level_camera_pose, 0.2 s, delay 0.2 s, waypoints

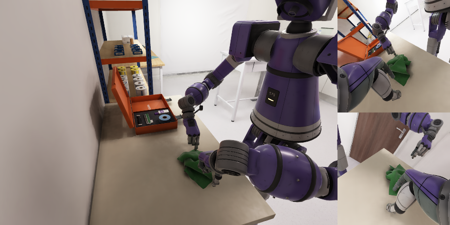R 124 581 668, 2 99 -13, 16 -13 -98, 25, tips 15 18 124, 15 74 125, 6 43 75, -10 40 66. L 142 491 400, 0 100 0, 21 0 -98, 24, tips 15 -20 124, 15 -74 125, 6 -43 75, -10 -41 66. Base. Camera 599, 0 50 86, 100 1 0
R531645417502599487516487402025t500500500i500500500m500500500r500500500 L536623350500600500521500402024t500500500i500500500m500500500r500500500 B500500500

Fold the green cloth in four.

R532642409503597475513475404028t500497501m499500499 L536623350500600500523500403024t500501500i501500500m500499500
